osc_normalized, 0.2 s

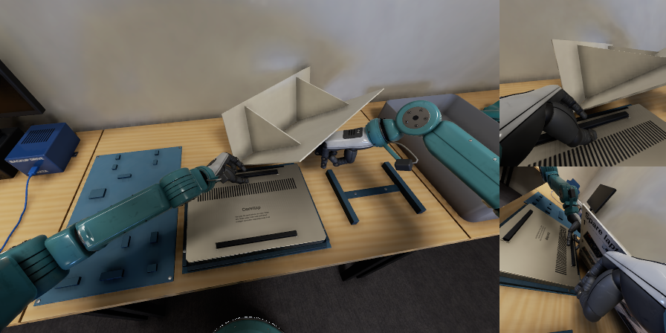R 550 -188 97, 4 13 -99, 31 94 14, 0, tips 21 44 80, 17 48 124, 6 44 75. L 550 39 42, 17 -67 -72, -98 -19 -5, 15, tips 16 -25 125, 15 -67 125, 6 -43 74. Base. Camera 179 3 529, 63 3 -77, 4 -100 0

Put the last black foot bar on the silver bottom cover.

[0.000, 0.000, 0.000, 0.000, 0.000, 0.000, 1.00, 0.000, 0.000, 0.000, 0.000, 0.000, 0.000, 0.000, 0.000, 0.000, -0.023, 0.012, 0.053, 0.000, 0.000, 0.000, 0.54, -0.001, 0.024, -0.004, 0.001, -0.027, 0.000, 0.000, 0.000, 0.000, 0.000, 0.000, 0.000]
